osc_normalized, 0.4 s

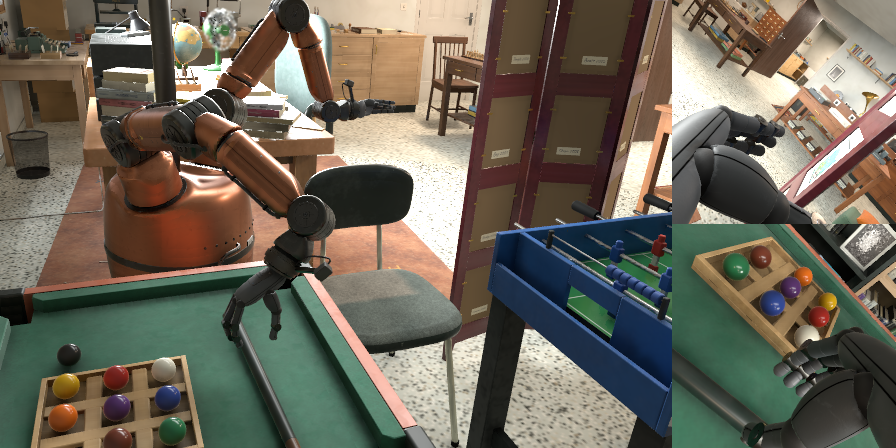R 545 -474 812, 11 -11 -99, -68 -73 1, 45, tips 13 11 104, 18 68 106, 3 69 105, -10 69 102. L 386 569 1006, 96 26 2, 26 -96 8, 81, tips 13 10 103, 18 -89 104, 3 -89 105, -11 -90 102. Camera 982 -1156 1359, -37 84 -39, 91 42 5

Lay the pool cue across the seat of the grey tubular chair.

[0.038, -0.025, -0.252, 0.000, 0.000, 0.000, -0.12, 0.000, 0.000, 0.000, 0.000, 0.000, 0.000, 0.000, 0.000, 0.000, 0.000, 0.000, 0.000, -0.005, 0.003, -0.002, 0.000, 0.000, 0.000, -1.00, 0.000, 0.000, 0.000, 0.000, 0.000, 0.000, 0.000, 0.000, 0.000, 0.000, 0.000, 0.000]
